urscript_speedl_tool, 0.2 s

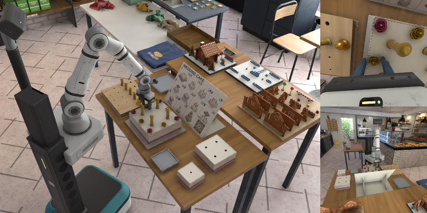R -77 1225 1405, 5 100 4, 75 -1 -66, 44. Base. Camera 1330, 0 66 75, 100 -1 0

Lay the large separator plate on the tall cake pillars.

speedl(in_tool([0.007, 0.001, -0.107, 0.01, 0.00, -0.11]), a=5)
rq_move(154)
set_base([0.000, 0.000, 0.00])
